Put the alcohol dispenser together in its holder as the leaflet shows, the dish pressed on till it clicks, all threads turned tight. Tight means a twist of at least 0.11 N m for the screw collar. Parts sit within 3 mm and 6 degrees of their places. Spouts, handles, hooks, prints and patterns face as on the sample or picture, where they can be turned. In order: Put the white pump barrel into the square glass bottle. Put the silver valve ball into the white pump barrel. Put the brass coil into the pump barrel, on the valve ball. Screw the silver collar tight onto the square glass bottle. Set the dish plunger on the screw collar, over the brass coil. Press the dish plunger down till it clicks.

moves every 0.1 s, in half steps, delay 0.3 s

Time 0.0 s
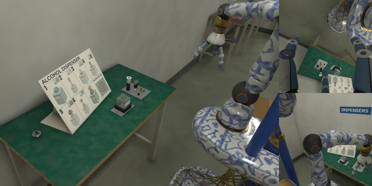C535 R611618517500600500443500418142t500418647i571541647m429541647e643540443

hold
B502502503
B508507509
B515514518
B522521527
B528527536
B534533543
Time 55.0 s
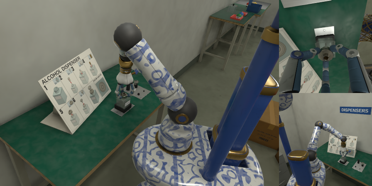C535 R496673492500600500532500405035t500475646i526506646m479514646e497565424

Rt500496500i502503500m497503500
R502490499500498500500
R502474499500492500500t500497500i501504500m497501500
R500454500500484500500t500498500i500505500m497499500
R502440505500478500500i497506501m498497501
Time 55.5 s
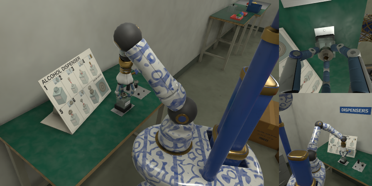C535 R496673492500600500532500405042t500472646i529508646m477517646e497565424

R507442525500474500500t500504499i492501499m504494499
R515458548500476500500t500501501i498502501m500498501
R523480575499476498500t500504499i494498498m505496498
R528498593500478500500t500499501i502501501m498501501
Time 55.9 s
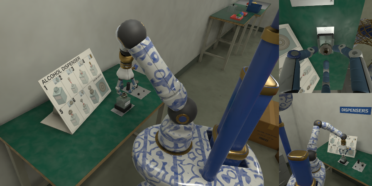C535 R497664492499600500542500409047t500469646i529514646m474517646e501560422

R531512600500480500500m498501500
R532518602500482500500t500498501
R532520602501484502500i501501500
R530520603503484501500
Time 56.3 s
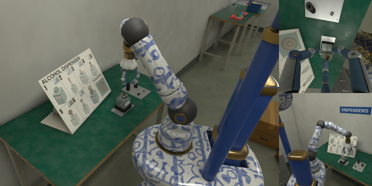C535 R501659507500600500557500418039t500472646i524514646m477513646e503563433

R530522603503484501500
R530524596503484501500
R526530583503486501500
R520534564503490501500
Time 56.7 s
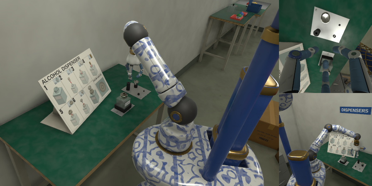C535 R508663529500600499568499427044t500470647i526515646m474515646e505574452

R510532537
R504526518503498501500
R501516506
R501508502
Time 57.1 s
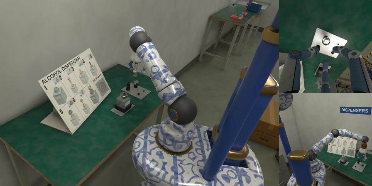C535 R514669547500600499575499434045t500470647i526515646m474515646e511586468

R500504500
hold
hold
hold
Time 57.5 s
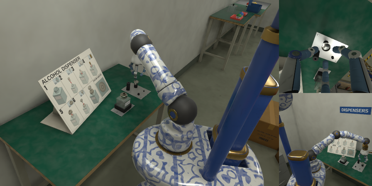C535 R515673550500600500576500435045t500470647i526515646m474515646e512589470

hold
R499508498
R499520498
R499532498
R502540499
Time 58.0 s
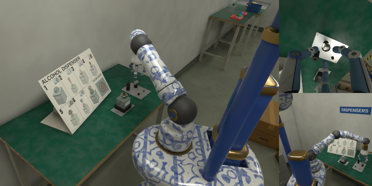C535 R515674550500600500576500435045t500470647i526515646m474515646e511589470

R502538499
R500532500t500503500i498499500m502499500
R500524500t500505500i496498500m504498500
R500516500t500505500
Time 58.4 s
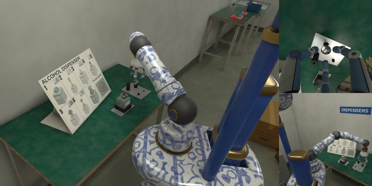C535 R515680549500600500576500435045t500470647i526515646m474515646e511592471

R500506500t500505500i496498500m504498500
Rt500505500i496498500m504498500
Rt500505500i496497500m504498500
Rt500505500i496497500m504498500
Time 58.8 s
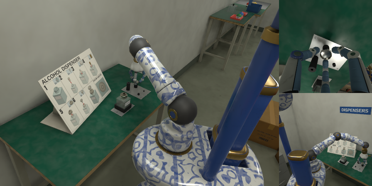C535 R515686549500600500576500435038t500474647i523514646m476514646e510595472

R500500500t500502499i498498499m502498499
Rt500506497i492496496m507495496
Rt500510495i487493494m512492494
Rt500511495i486492493m513492493
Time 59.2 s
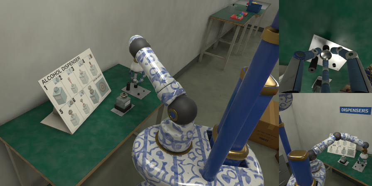C535 R515686549500600500576500435030t500479647i521512647m479512647e510595472

R499498498i487493494m513493494
R500488500
R500476500
R498454496
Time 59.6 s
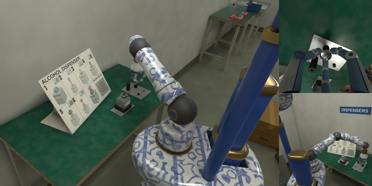C535 R515686549500600500576500435028t500480646i519512646m480511646e510595472

R497438488
R490430467
R485432446
R477440425
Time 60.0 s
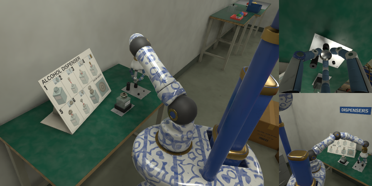C535 R515680549500600500576500435028t500480646i519511646m481512646e511592471

R472452412
R469462406
R470466404
R470468404
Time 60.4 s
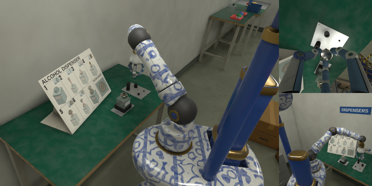C535 R511666538500600501576501435028t500480646i519512646m481512646e508578460

R469468402
R470468404
R472468407
R475478419
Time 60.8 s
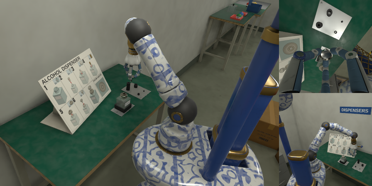C535 R505658518500600501576501435028t500480646i519511646m481512646e506564441

R480492435
R486506458
R493512479
R497512493
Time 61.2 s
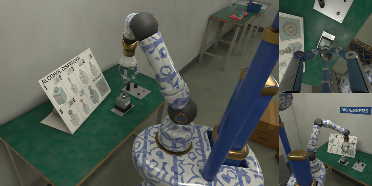C535 R499652498500600501576501435028t500480646i519511646m481512646e510554424

R499508498498500501500
hold
hold
hold
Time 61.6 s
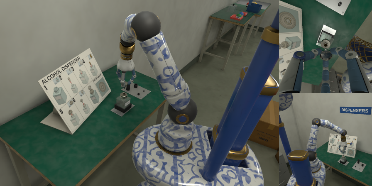C535 R496654492500600500576500435028t500480646i519511646m481512646e511553420

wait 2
R500508500500504500500
R500518500500506500500
R499524503500508500500
R501528502500508500500
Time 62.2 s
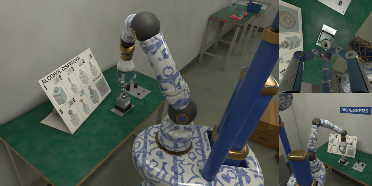C535 R497654492500600500576500434028t500480646i519511646m481512646e511553421

R501528502
R500524500m512492495
R499518498
R500512500
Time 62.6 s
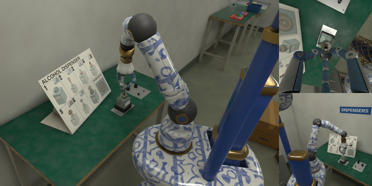C535 R496659492500600500572500430028t500480646i519511646m481512646e508556422

R501506502
hold
hold
R499500498t500507497i490495496m509494496
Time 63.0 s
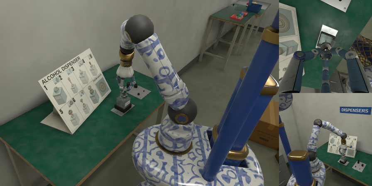C535 R496664492500600500572500430028t500480646i519512646m480511646e506557424

R500502500t500502499i497498499m503498499
Rt500499500i501500500m499500500
R500500500t500499500i501501500m499501500
Rt500498500i502501500m499501500
R500498500t500498500m498501500
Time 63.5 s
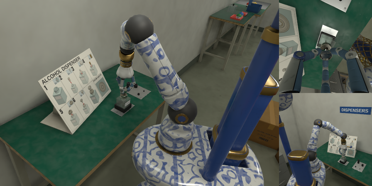C535 R496664492500600500572500430028t500479646i519512646m480511646e506557424

R500488500t500498500i502501500
R499478498t500502500i498498500m503499500
R501480497t500509500i493495500m508496500
R500486500t500511500i490494500m510494500
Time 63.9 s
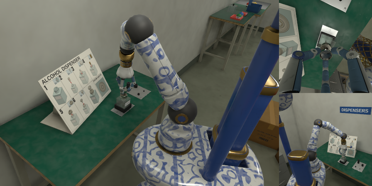C535 R496664492500600500572500430033t500477646i522513646m478513647e506557424

R500492500t500501500i497498500m503498500
R500496500t500515492i480489488m520488488
Rt500502500i498499500m502499500
Rt500505498i493496497m507496497
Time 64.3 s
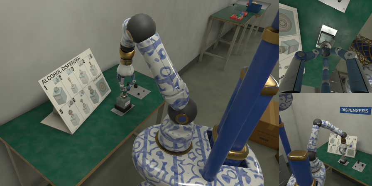C535 R496660492500600500572500430021t500483646i517510647m483510647e508556423

R500502500t500507497i490495495m510494495
R500504500t500498502i503502503m497502503
R500508500t500505498i493496496m508496496
R500512500t500502500i497499499m503499499
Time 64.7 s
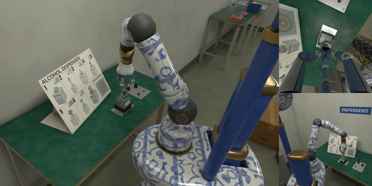C535 R496660492500600500572500430004t500489644i509505644m491505644e508556422

R500516500t500496502i504502502m496503502
R500520500m495503503
R500520500i504503503
R500528500t500494503i505503503m495503503
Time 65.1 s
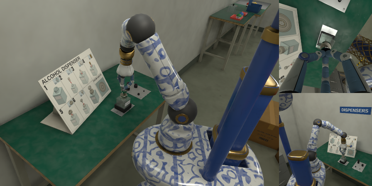C535 R496662492500600500572500430000t500492644i506504643m494503644e507556423

R500532500t500493504i506504504m494503504
R498532501t500491504i508504505m493504504
Rt500490505i509505506m492505505
R497532499t500489505i510506506m491506505
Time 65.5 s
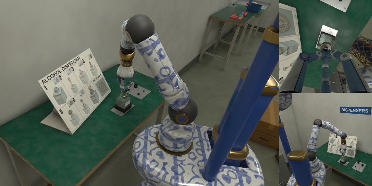C535 R497663492499600500572501430000t500492644i506504643m493504644e506557424

Rt500488506i511506507m490506506
Rt500487506i512507507m489507506
R498530501t500486506i514508507m488508506
R498516501t500485507m487508507
R498500501t500481507i518511508m483510507
R498488501t500473506i525515507m476514506
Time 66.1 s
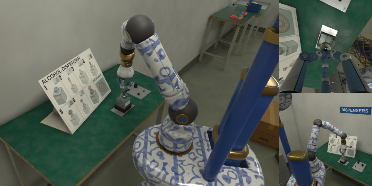C535 R497664492499600500572501430000t500492644i506503644m493503644e506557424

R498482501t500465504i532519505m469518504
R498488501t500462502i534519502m468520502
Rt500490499i527515499m489507499
Rt500509498i504502498m505497498
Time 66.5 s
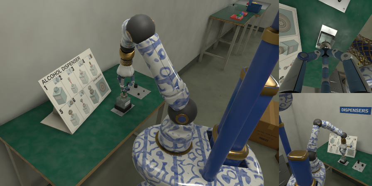C535 R497661492500600500572500430021t500481648i515509647m484509647e507556423

R500502500t500515498i489493498m512493498
R500508500t500510498i484491498
R500516500i499500499m503498499
R499516498t500506500i500500499m505497500
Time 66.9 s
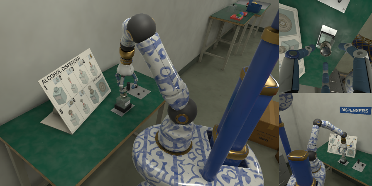C535 R497660492500600500572500430065t500463648i540523648m467519648e508556423

R500514500i497498500m505497500
Rt500505500i496497500
R500504500t500505500i496497500m505497500
Rt500505500i495498500m505497500
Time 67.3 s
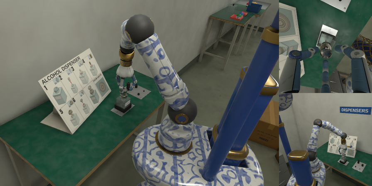C535 R496663492500600500572500430047t500472647i532519647m474515647e506557423

Rt500505500i495498500m505497500
Rt500503500i495498500m501499499
Rt500500499i496497500
R500498500i496497500
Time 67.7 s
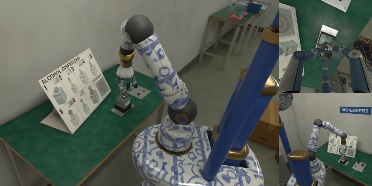C535 R496664492500600500572500430035t500478647i527515647m479512647e506557424

R500494500i496497500
Ri495497500
R500496500t500504499i496498498m505497498
R501496502t500507498i492495496m510495496
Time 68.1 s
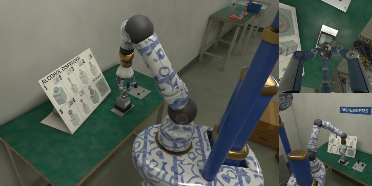C535 R496664492500600500572500430032t500477646i522513647m479512647e506557424

Rt500508497i492495495
Rt500508497i490495495m511494495
Rt500508497i489494495m511494495
Rt500509496i488493494m512493494
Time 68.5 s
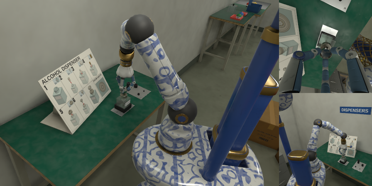C535 R496663492500600500572500430030t500478646i521512647m480511646e506557424

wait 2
R500502500
R502506499t500507497i491495496m509495496
R502506499t500502499i497498499m503498499
R499504498t500499500i501500500m499500500
Rt500499500i501501500m499501500
